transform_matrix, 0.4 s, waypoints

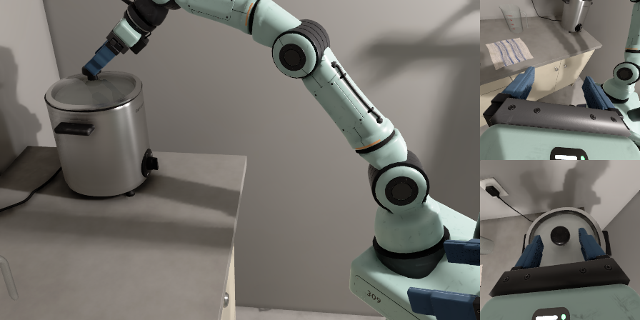R 313 -738 310, 57 -50 -66, -65 -76 1, 70. L 277 81 272, 16 -88 -44, -99 -17 -1, 94. Camera 715 254 692, -53 -66 -53, -77 63 -1
right matrix: 0.501 -0.655 0.567 0.313 -0.428 -0.756 -0.495 -0.738 0.753 0.006 -0.658 0.310; gripper: 0.070
left matrix: 0.065 -0.985 0.158 0.277 -0.434 -0.171 -0.885 0.081 0.899 -0.011 -0.439 0.272; gripper: 0.094

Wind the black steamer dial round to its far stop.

right matrix: 0.654 -0.518 0.551 0.233 -0.124 -0.792 -0.597 -0.692 0.746 0.322 -0.583 0.348; gripper: 0.067
left matrix: 0.063 -0.985 0.159 0.277 -0.433 -0.171 -0.885 0.082 0.899 -0.014 -0.438 0.272
